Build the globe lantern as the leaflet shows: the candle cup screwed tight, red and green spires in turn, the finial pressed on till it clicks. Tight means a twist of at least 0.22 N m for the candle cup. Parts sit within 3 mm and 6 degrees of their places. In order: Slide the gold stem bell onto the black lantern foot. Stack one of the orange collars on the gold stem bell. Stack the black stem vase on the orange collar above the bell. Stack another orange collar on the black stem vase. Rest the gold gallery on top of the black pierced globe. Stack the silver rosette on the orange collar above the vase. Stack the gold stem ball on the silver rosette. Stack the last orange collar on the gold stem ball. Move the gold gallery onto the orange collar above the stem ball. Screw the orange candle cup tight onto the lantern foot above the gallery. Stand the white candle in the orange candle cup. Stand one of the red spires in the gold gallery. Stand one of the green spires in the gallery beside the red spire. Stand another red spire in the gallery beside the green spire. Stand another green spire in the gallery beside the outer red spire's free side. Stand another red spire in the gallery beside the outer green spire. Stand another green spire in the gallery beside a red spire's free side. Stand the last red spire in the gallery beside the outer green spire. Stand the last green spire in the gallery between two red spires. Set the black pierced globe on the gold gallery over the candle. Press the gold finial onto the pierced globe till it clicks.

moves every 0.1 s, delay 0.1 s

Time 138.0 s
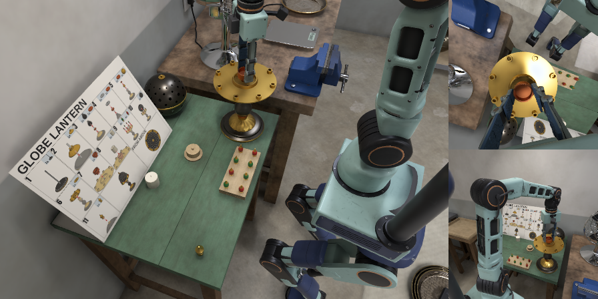C552 R515641430499600501499501400044e577550370

R500500500500533500500
R500500500500513500500
hold
hold
R500500500500499500514
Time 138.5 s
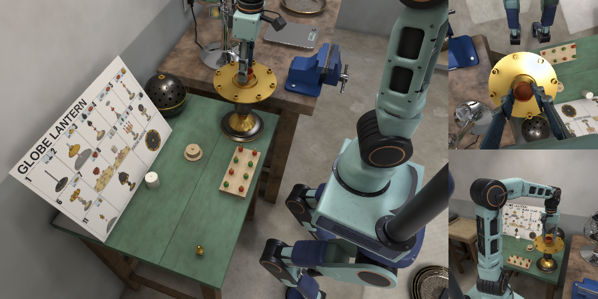C552 R515641431499600501469500405044e577550370

R500500500500499500511
R500500500500500500500
hold
hold
hold
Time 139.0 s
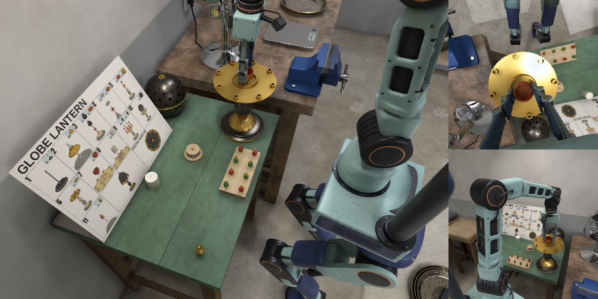C552 R515641431499600501470501405051e577550370

hold
hold
R500500500500499500500
R500500500500483500500
R500500500500462500500
R500500500501451500500
